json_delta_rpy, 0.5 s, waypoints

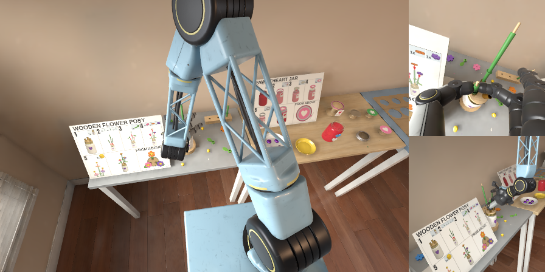R 619 242 209, 81 -4 -59, 14 -96 25, 4, tips 0 -17 157, 30 96 176, 0 11 159, -30 105 172. Base. Camera 12 194 980, 57 -8 -82, -13 -99 0

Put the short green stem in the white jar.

{"arm": {"position": {"x": 1.2, "y": -1.9, "z": -11.8}, "grip": 0.00, "thumb": {"thumb_x": 0.0, "thumb_y": 5.6, "thumb_z": -3.0}, "index": {"index_x": 0.0, "index_y": 0.3, "index_z": -0.3}, "middle": {"middle_x": 0.0, "middle_y": -10.7, "middle_z": -5.9}, "ring": {"ring_x": 0.0, "ring_y": 3.6, "ring_z": -2.5}}}
